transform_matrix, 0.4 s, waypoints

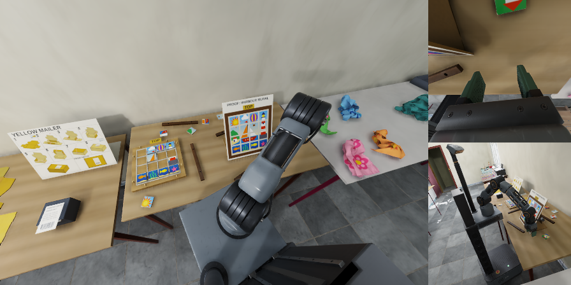R 245 -487 82, -1 0 -100, -8 -100 0, 62. Base. Camera 5 130 753, 53 -29 -80, -48 -88 0
matrix: 0.997 -0.076 -0.007 0.245 -0.076 -0.997 0.005 -0.487 -0.007 -0.004 -1.000 0.082; gripper: 0.062
base: 0.000 0.000 0.000

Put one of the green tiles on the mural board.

matrix: 0.998 -0.064 -0.005 0.340 -0.064 -0.998 -0.007 -0.532 -0.005 0.007 -1.000 0.054
